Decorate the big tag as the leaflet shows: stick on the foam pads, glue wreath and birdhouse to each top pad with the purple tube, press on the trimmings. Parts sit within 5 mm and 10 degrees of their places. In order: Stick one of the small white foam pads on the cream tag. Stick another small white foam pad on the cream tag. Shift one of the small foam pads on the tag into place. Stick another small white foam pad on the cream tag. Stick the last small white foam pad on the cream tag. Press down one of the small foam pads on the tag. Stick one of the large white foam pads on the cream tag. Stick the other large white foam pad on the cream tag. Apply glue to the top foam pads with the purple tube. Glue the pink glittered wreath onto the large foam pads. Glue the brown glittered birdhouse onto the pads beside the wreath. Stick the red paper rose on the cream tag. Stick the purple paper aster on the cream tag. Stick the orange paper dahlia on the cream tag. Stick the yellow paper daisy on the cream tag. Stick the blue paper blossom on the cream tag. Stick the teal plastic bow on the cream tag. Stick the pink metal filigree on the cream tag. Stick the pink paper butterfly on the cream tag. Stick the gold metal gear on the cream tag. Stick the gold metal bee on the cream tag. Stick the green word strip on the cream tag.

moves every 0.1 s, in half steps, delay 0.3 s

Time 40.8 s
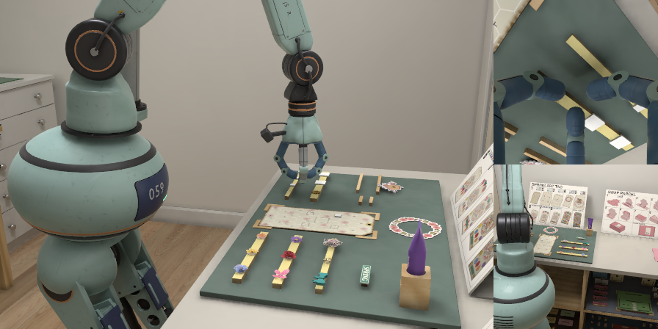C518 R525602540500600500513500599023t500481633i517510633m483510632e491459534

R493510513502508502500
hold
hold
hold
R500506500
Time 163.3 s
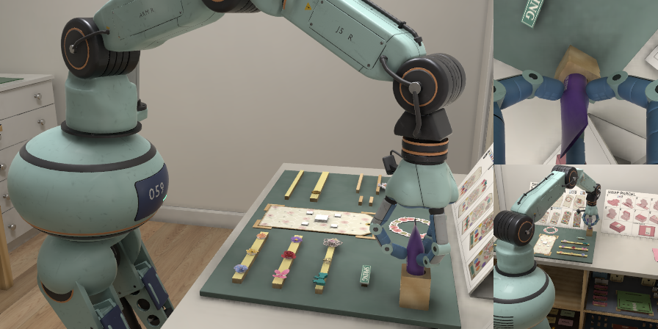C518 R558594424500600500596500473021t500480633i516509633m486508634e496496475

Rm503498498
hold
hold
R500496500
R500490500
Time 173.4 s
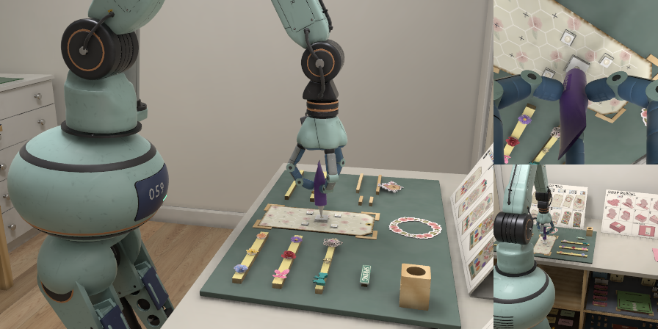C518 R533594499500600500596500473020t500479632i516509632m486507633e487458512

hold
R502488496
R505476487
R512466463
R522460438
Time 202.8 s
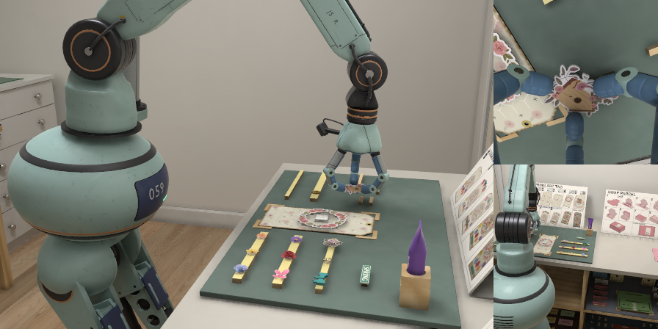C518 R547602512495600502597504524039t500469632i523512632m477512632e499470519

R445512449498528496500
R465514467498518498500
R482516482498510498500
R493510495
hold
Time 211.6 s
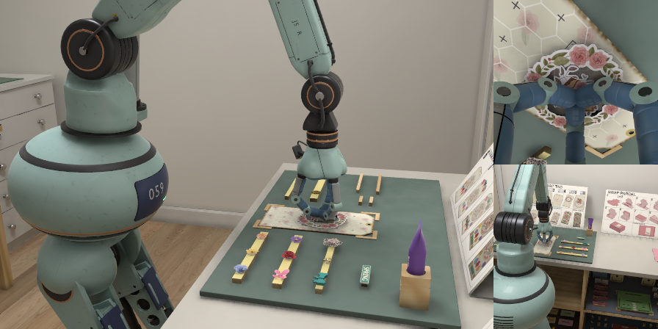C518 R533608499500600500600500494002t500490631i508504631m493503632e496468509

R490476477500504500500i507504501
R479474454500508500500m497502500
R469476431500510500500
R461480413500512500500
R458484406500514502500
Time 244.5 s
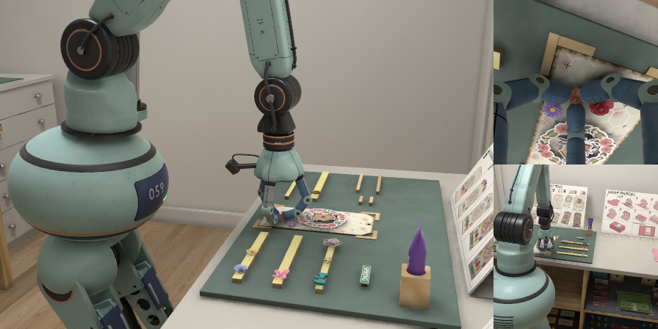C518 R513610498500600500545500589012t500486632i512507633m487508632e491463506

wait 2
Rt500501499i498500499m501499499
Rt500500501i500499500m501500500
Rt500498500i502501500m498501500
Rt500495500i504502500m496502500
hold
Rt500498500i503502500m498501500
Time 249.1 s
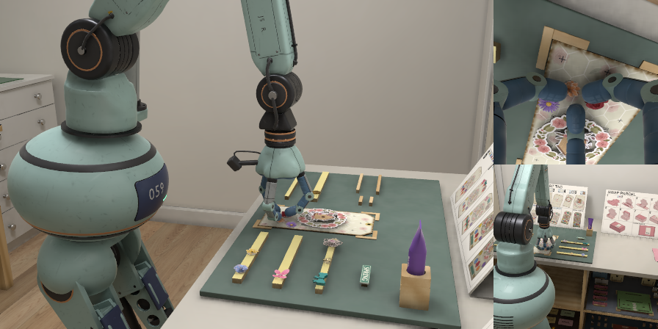C518 R513607498500600500545500589029t500477633i519511633m481511632e489461507

R470480421500492502500
R467484413500490502500
R467490411498490500500
R467496413498490500500
R468502421498492500500
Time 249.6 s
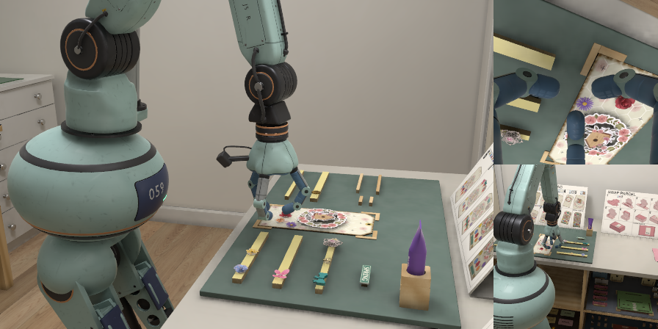C518 R507601484500600500540500592033t500475633i521512633m479512633e481457498

R473506432498494500500
R481510454500496502500
R491512475
R497508490498498500500
R500502498
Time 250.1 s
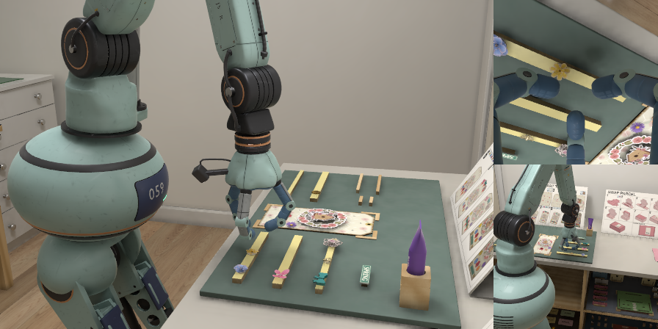C518 R499602462500600501533499594033t500475633i521512633m479512633e476459487

hold
hold
R500508500
R500514502
R500520502
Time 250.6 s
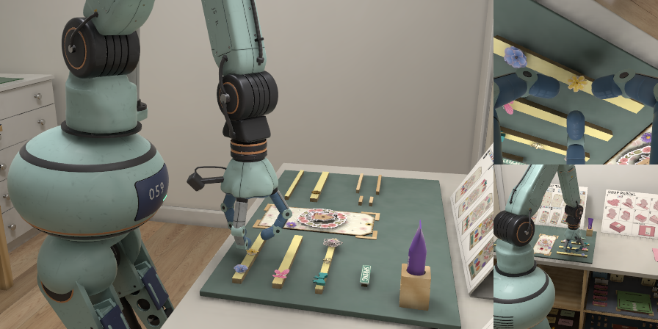C518 R498603461500600500532500595033t500475633i521512633m479512633e476460486

R500522502
R500518500
R500512500
R500508500
hold
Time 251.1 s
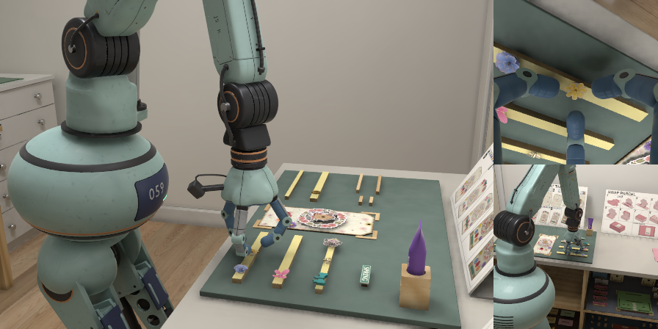C518 R498607461500600500532500595033t500475633i521512633m479512633e479463484

R500502500
hold
hold
hold
Rt500506500i495497500m504498500
hold
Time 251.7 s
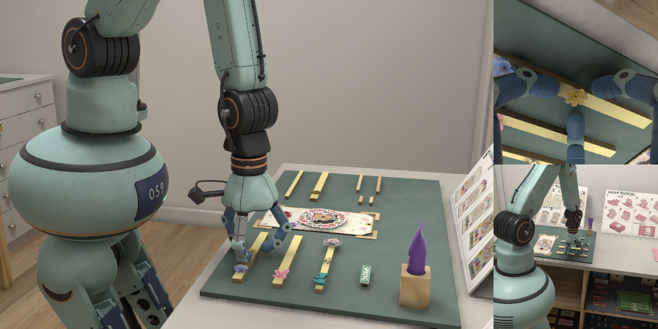C518 R498609461500600500532500595033t500475633i521512633m479512633e479464483

Rt500506500i495497500m504497500
Rt500504500i495497500m504497500
Rt500503500i495497500m504497500
Rt500504500i495497500m505498500
Rt500504500i495497500m501500500
Rt500501498i497498497m502499498
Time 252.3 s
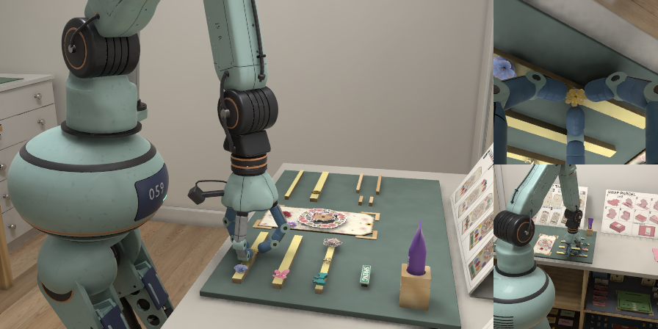C518 R498609461500600500532500595017t500484633i513508633m485509633e479464483

Rm503498498
R502502500
Ri498499499
hold
hold
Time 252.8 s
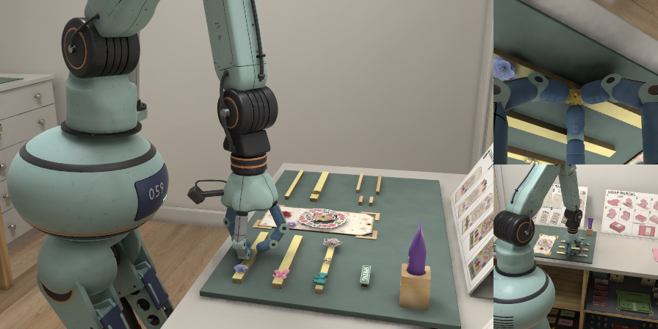C518 R498609461500600500532500595015t500484632i512506632m485508633e479464483

R500498500
R500494502
R503486508
R510478519
R520476544
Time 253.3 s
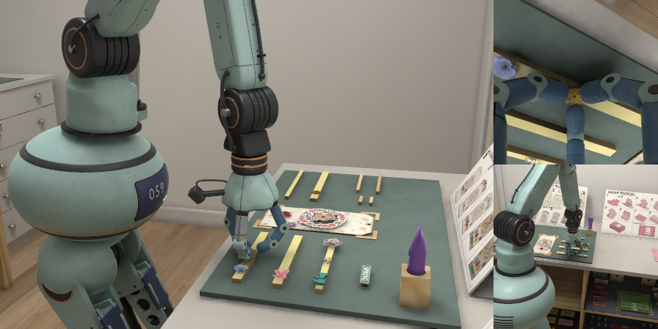C518 R499608461500600500532500595015t500484632i512506632m485508633e479463484

R531476569
R541480584
R543486592t500502500m503498498
R546492596
R546498594
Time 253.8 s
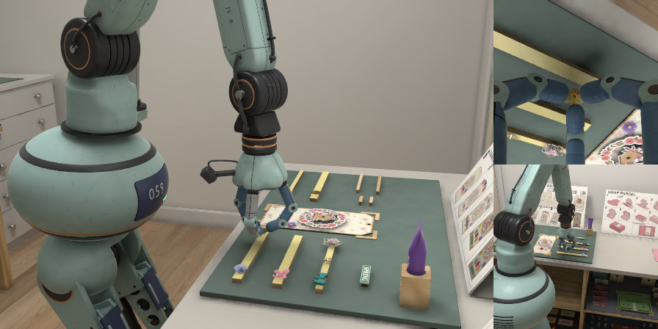C518 R506602478500600499532501595015t500484632i512506632m485508633e480458495

R546502594
R545508592
R541514586
R536520577
R525522552
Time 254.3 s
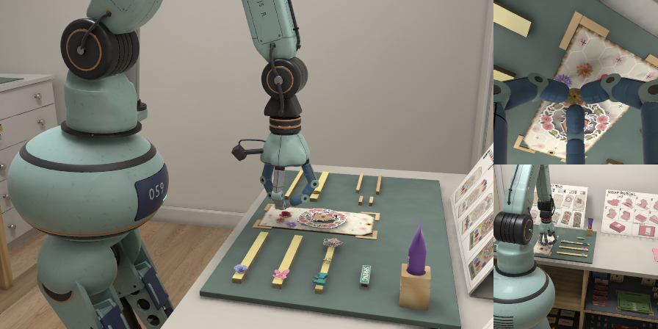C518 R519602503500600499532501595015t500484633i512506632m485508633e487458510

R513520527i498501500m503497497
R503512510
hold
hold
hold
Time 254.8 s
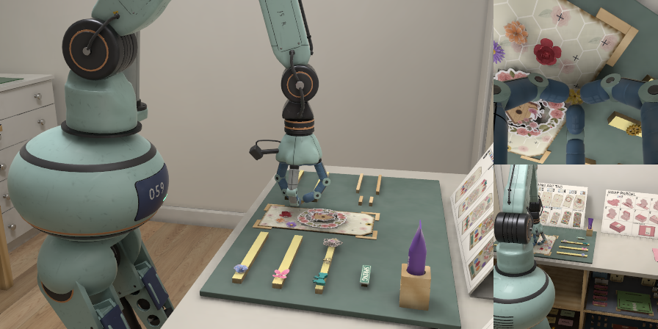C518 R523607513500600499532501595015t500485633i512507633m485508633e493462517

R502504500
R502510500
R500514500500502500500
R500514500
R500510502
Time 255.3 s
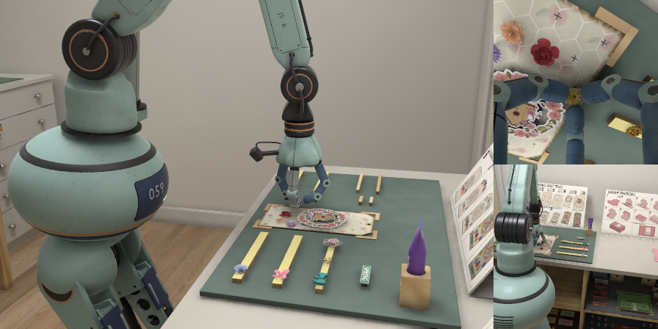C518 R524608513500600500532500595015t500484633i511507633m485508632e494463517

R500508502
hold
R500504498
hold
R500502500i499499499m504497497
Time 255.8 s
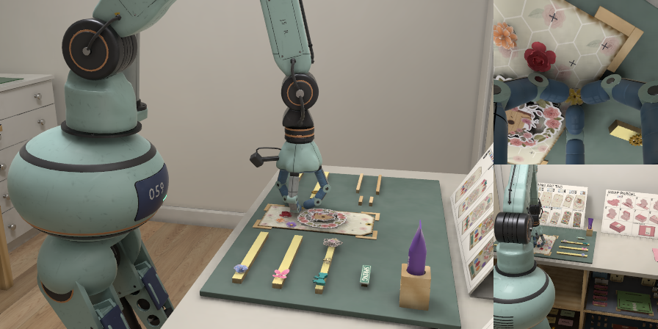C518 R524610513500600499533501594014t500485633i511507633m485508632e495465517

hold
hold
hold
Ri499499500m503498498
Rt500501500m501499499
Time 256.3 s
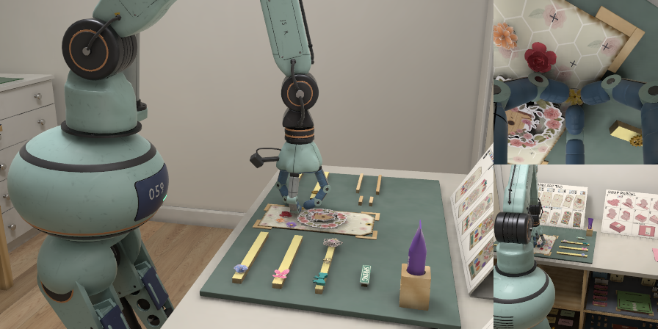C518 R524610513500600499533501594015t500485633i511507632m485508632e495465517

R500500500t500499500i501501500m499501500
R500498500t500497500i503501500m498501500
R500496500
R500494500i502501500
R500492500i502501500m500501500
R500492500i502501500
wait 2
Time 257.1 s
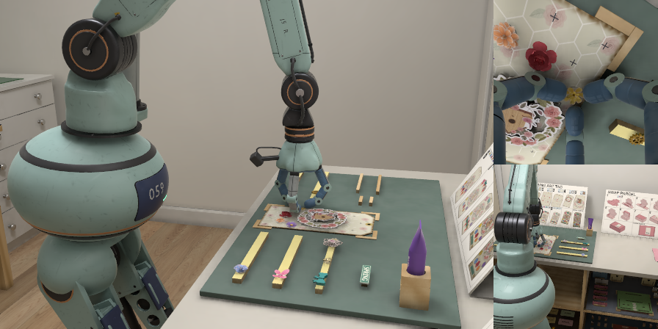C518 R524609513500600499533501594020t500482633i514509632m483509632e495464517

hold
R500500502t500505500i496497500m504498500
R502500504
R505500506t500505500m504498500
R505502506t500504500i496498500m504498500
Rt500504500i496498500m504498500
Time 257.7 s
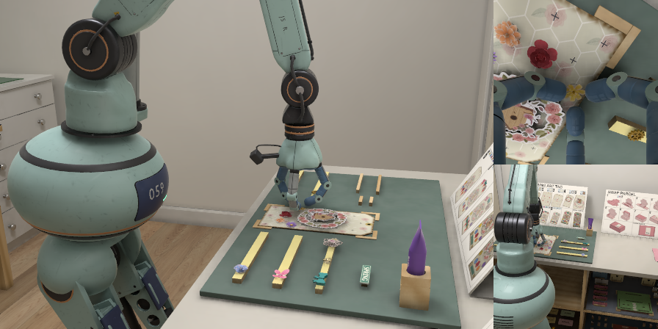C518 R524608513500600500533500594016t500484633i514508632m485508632e494464517

Rt500504500i496498500m504498500
R500504500t500505500i496497500m504498500
R500508500t500505500i496497500m504498500
R500512500t500504500i496497500m504497500
R500514500t500501500i499499499m501499499
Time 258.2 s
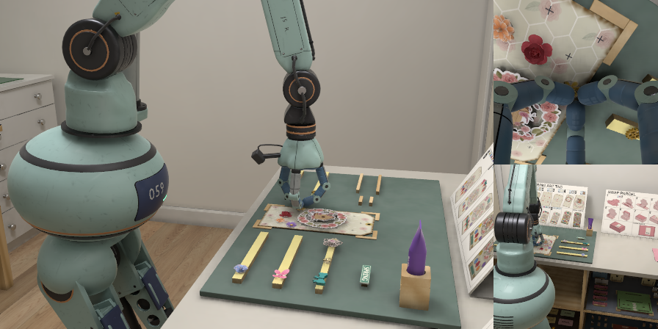C518 R524609514500600499533501594002t500492633i508505633m492505633e495464518

Rt500503498i495497497m504497497
R500514500t500506496i492495494m508495494
Rt500507496i490494493m509494493
hold
hold
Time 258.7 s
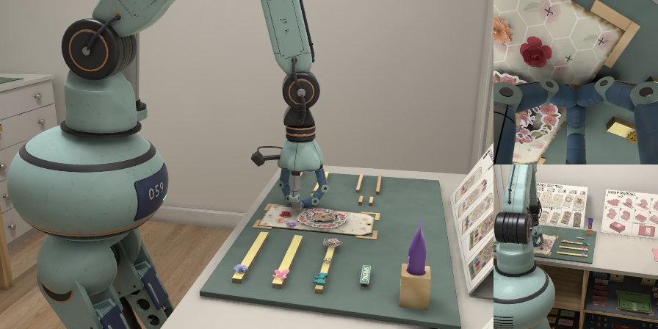C518 R524610514500600499533501594000t500494631i507504632m493504632e495465518

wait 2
R500504500t500504498i493496495m507496495
R500498500t500495500i501501498m498501498
R500494500t500484502i511507500m489506500
R498490498t500482502i515509501m486508501
R495484490500502500500m488507502
R492478481500506500500t500494500
R482476458500514500500
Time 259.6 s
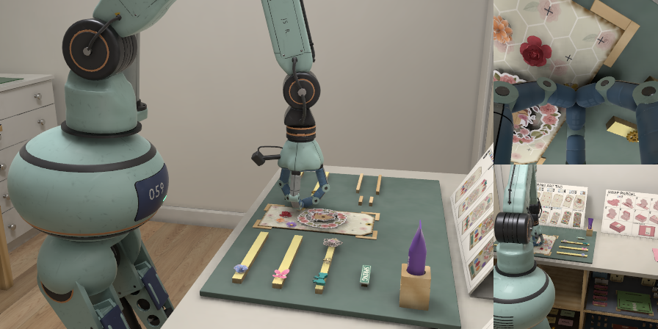C518 R524609514500600499533501594020t500481633i515509631m485509631e495464518

R472476436500524500500
R464480419500530500500
R463484413500530500500
R463488411500530500500
R461488409500532500500
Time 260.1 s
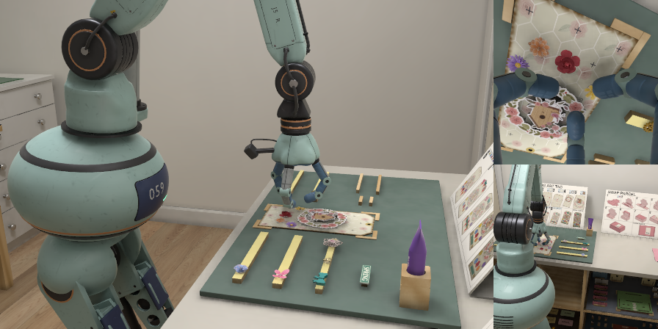C518 R518602500500600500548500588034t500475633i522513633m478512633e488459510

R459492410500532502500
R459494410498532502500
R461496411498532500500
R463498411498532500500
R461500411498532502500
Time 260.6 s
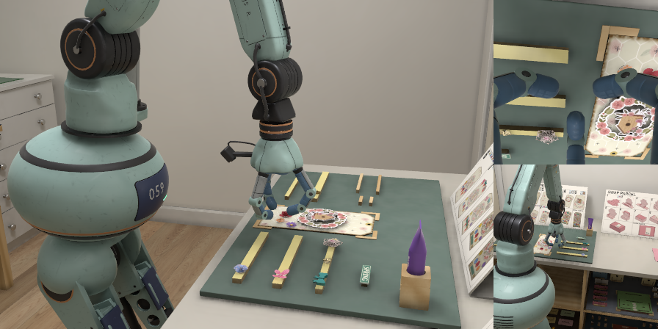C518 R508600478500600501570499572034t500475633i522513633m478513633e480457496

R459504412500532502500
R464508417500528500500
R469510431498524500500
R479512452498516500500
R489514475498508500500
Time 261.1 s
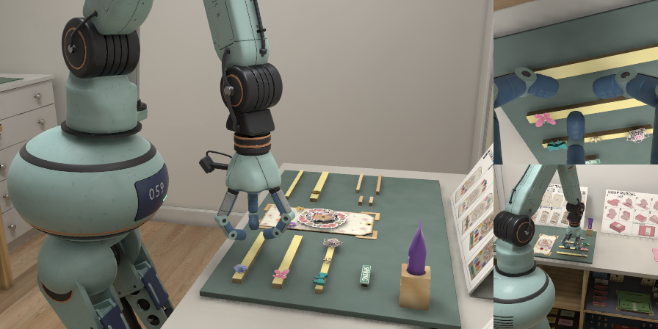C518 R498600454500600501588500548034t500475633i522513633m478513633e473459483

R497510490498504500500
R500502496
hold
hold
R500508502500496500500
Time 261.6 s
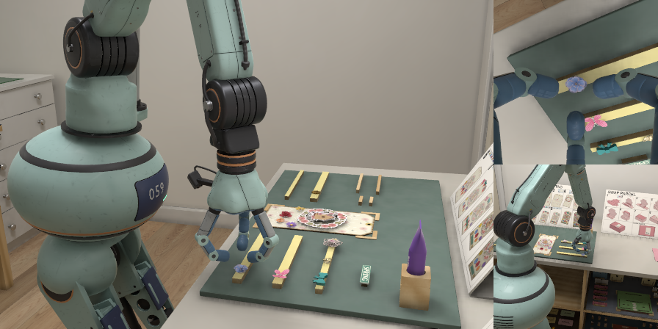C518 R494603445500600500593500538034t500475633i522513633m478513633e472462478

R502514502500492500500
R502520502
R500520502
R500518500
R500512500
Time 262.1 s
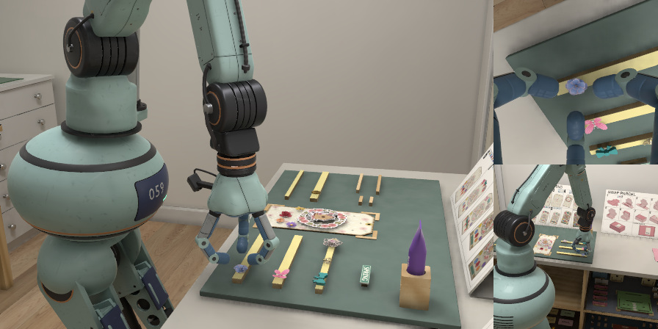C518 R494605445500600500591500541034t500475633i522513633m478513633e473464477

R500508500
R500504500
R500502500
hold
hold
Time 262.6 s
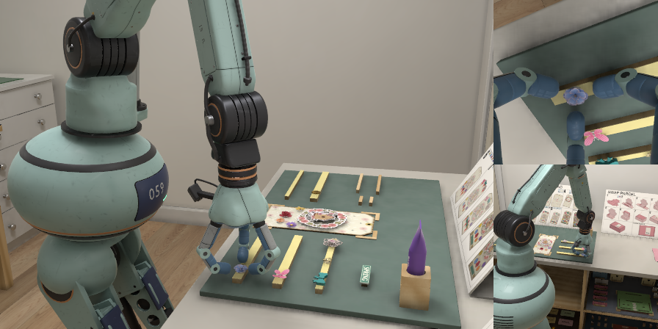C518 R494608445500600500591500541034t500475633i522513633m478513633e474466475

Rt500506500i496497500m504498500
hold
Rt500506500i496497500m504497500
Ri496498500m504497500
Rt500503500i496498500m504497500
Rt500503500i495498500m504498500
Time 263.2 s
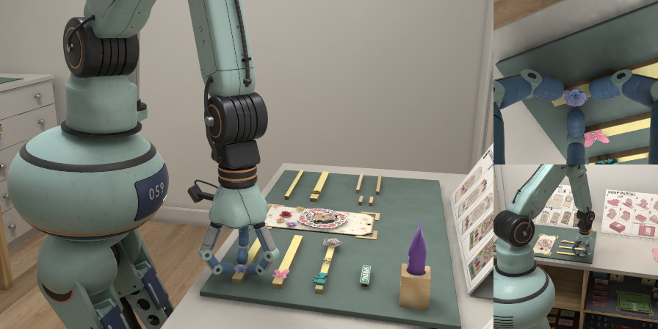C518 R494608445500600500591500541025t500481633i518510633m482511633e474466475

Rt500504500i496498500m505498500
Rt500499500i496497500m501500500
Rt500500499i499499499m501499499
Rt500502498i497498497m503498497
hold
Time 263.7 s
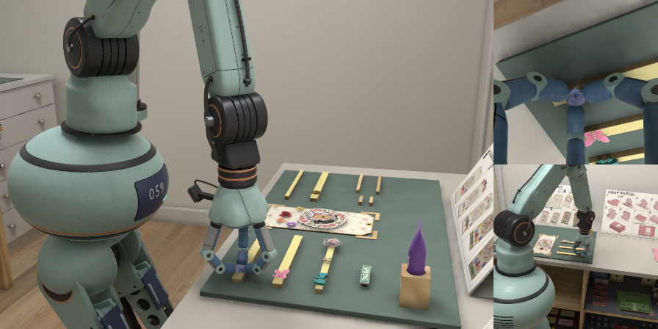C518 R494608445500600500591500541017t500483633i513508633m485508633e474466476

Ri498499499
hold
Rm502498499
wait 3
R500500500
R500496502
R503486510
R508478521
R517476547
R523476572
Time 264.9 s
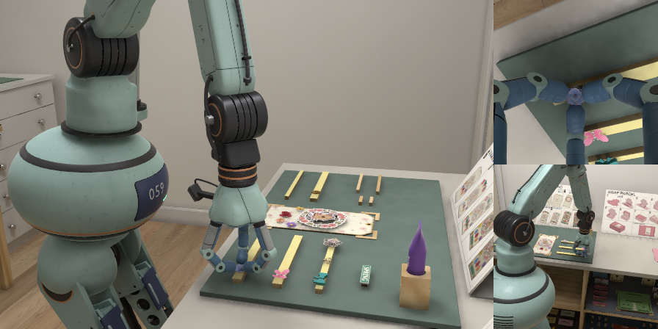C518 R494607446500600500591500541015t500484632i513507632m486508632e474465477

R529480588
R532486595
R532490599
R532494601
R534496601
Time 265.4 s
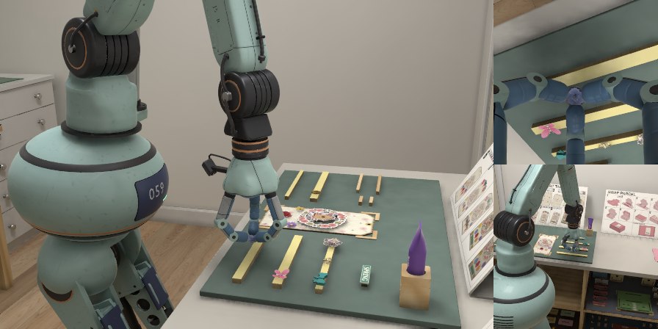C518 R502601468500600499591500541015t500484632i513507632m486508632e477458490

R534500601i498498498
R534504599
R532508597
R529514592
R526518580
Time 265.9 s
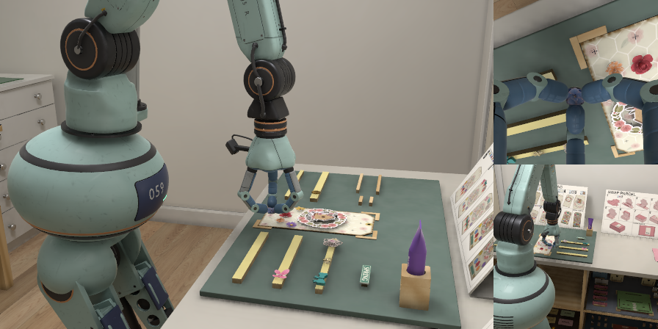C518 R511601496500600499591501541015t500484632i513507632m486507632e483456506

R517522555
R509520527
R503512512
R502504504502500500500
hold
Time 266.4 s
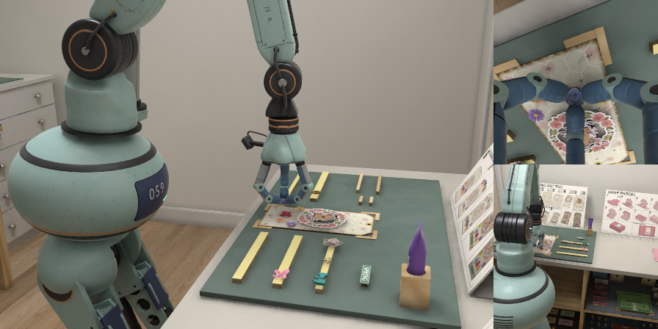C518 R516605511500600499591501541015t500484632i513507632m486507632e490460516

hold
R500506498
R500510500
R502514500500498500500
R502514500
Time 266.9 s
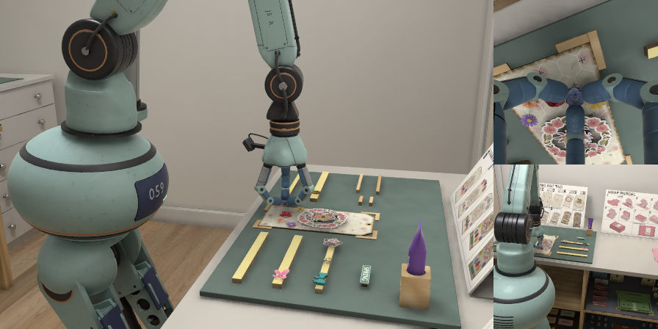C518 R516607511500600500591500541015t500484632i513507632m486507632e491460515

R500512500
R500508500
R500506500
hold
hold
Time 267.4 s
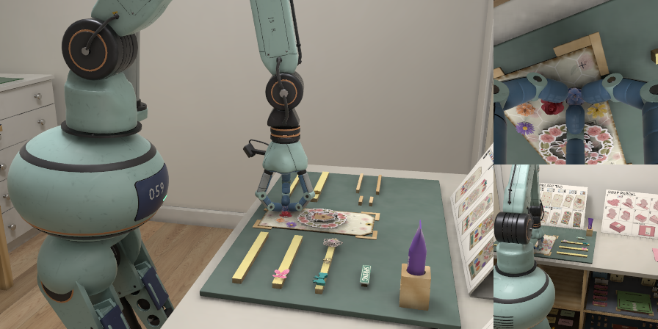C518 R516610511500600500591500542015t500484632i513507632m486507632e493463515

R500500500
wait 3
R500502500t500501500i499499499m501499500
Rt500501500i499500500m501500500
Rt500498500i502501500m498501500
R500500500t500496500i504502500m496502500
R500496500
R500492500i503502500
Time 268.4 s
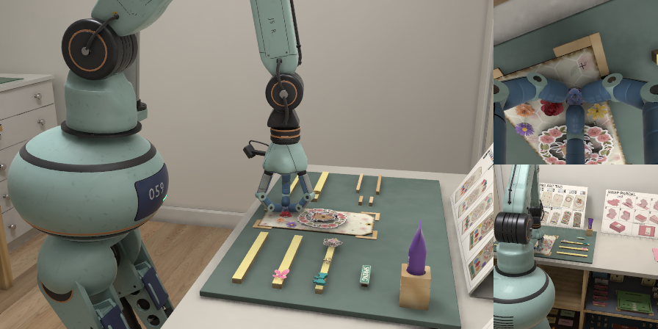C518 R516610511500600500591500542015t500484632i513507632m486507632e493463515

R500490500
R500490500i501501500m500501500
hold
hold
hold
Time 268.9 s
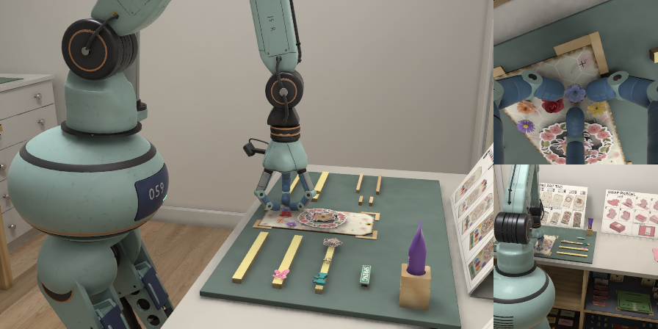C518 R516608511500600500591500542024t500480632i517510632m483509632e492461515

R502500502t500505500i496498500m504498500
hold
R504502502t500505500m504498500
R504502502t500504500i496498500m504498500
R504500502t500504500i496498500m504498500
R504500502t500504500i496498500m504497500
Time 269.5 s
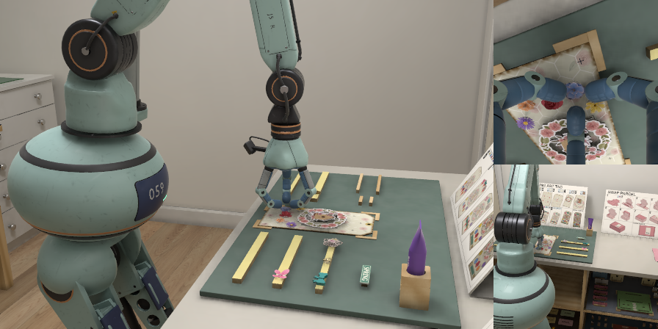C518 R517608511500600500591500542017t500484632i514508632m486509632e492462515

Rt500504500i496497500m504497500
Rt500504500i496497500m504497500
R500504500t500504500i496497500m504498500
R500508500t500505500i496498500m504498500
R500512500t500501499i499499499m501499499
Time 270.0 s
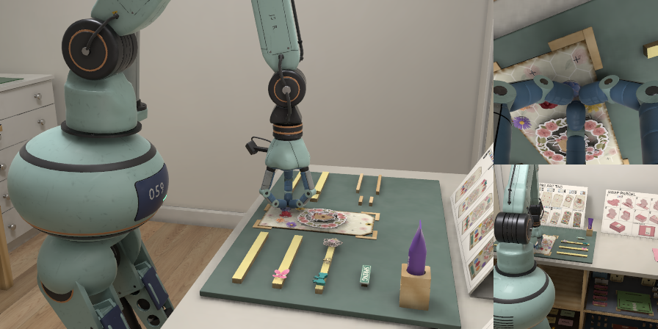C518 R518608512500600500591500542004t500490632i509505632m491505632e492462516

R502514500t500503498i495497497m505497497
Rt500506496i492495494m508495494
R500512500t500507497i490495494m510494494
Rm510495494
hold
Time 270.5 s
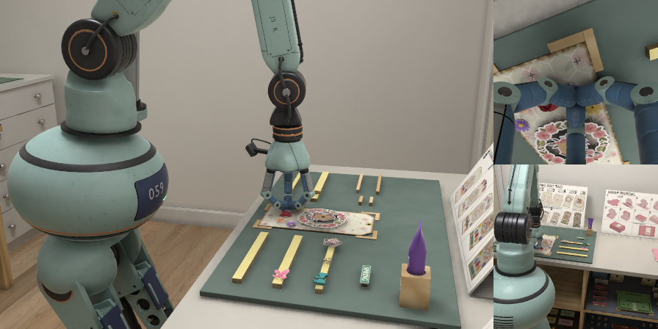C518 R518609512500600500591500542000t500493631i507503632m493503632e493463516

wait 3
R500504500t500503498i493496495m506496495
R500498500t500492502i504502499m496502499
R500494500t500481502i515509501m484509501
R500490500t500480503i519511501m481511501
R501482492t500484502m484509502
R502478478500498500500
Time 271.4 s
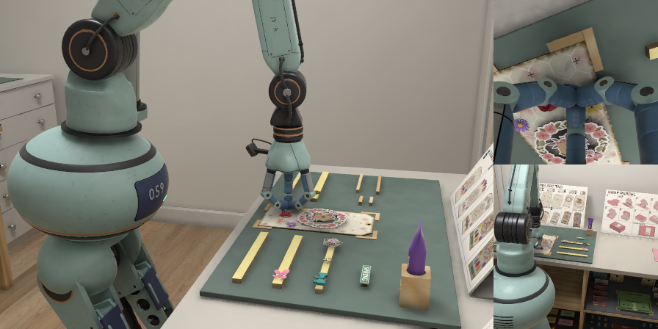C518 R518608512500600500591500542018t500481633i514508632m486508631e493462516

R505476451500494500500
R507476429500490500500t500499499
R510480415500488500500t500500498
R509484407500488500500
R510486402498488500500
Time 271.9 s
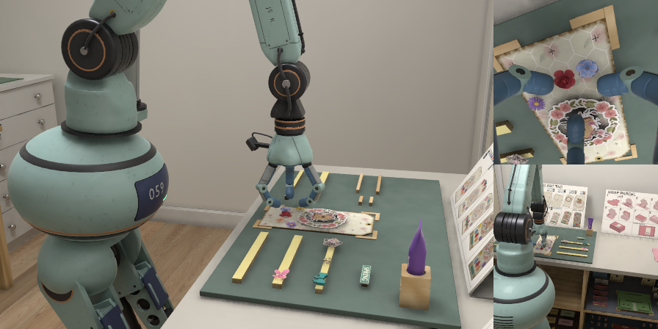C518 R519602500500600500588500547044t500470634i526515633m474515633e488459511

R510490402498488500500
R510494401498488500500
R510494402498488500500
R510496402498486500500
R510500402498486500500
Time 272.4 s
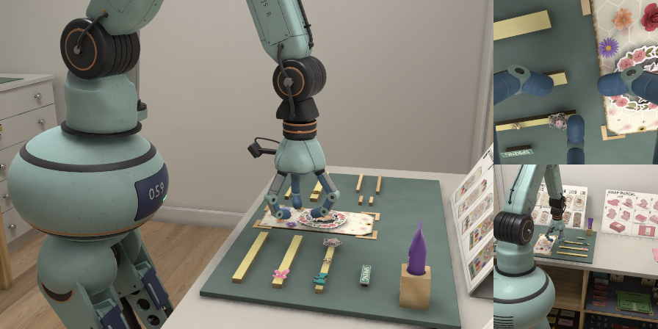C518 R522599473500600500582500557044t500470632i526515633m474515633e485461497

R510502401498488500500
R511504404498488500500
R509508413500488500500
R509512425500490500500
R505516449498494500500
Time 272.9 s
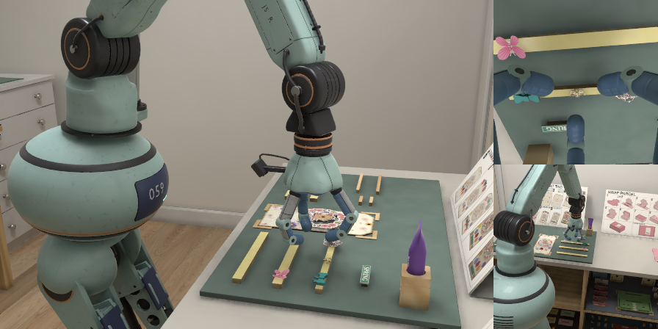C518 R524599446500600500574500567044t500470632i526515633m474515633e484468484

R503516472
R501508490
hold
R500500500
hold
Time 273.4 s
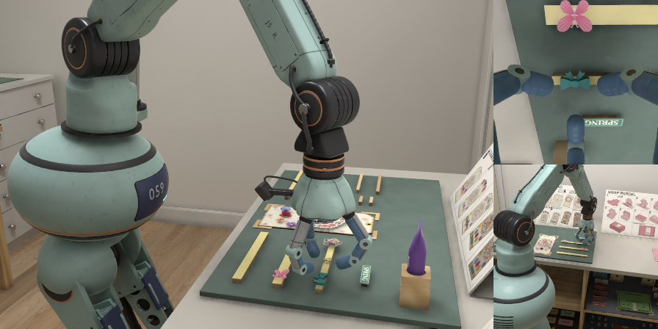C518 R525603436500600500572500569044t500470632i526515633m474515633e485475477

R500502500
R498508502
R498514502
R498518502
R498520500
R498518500
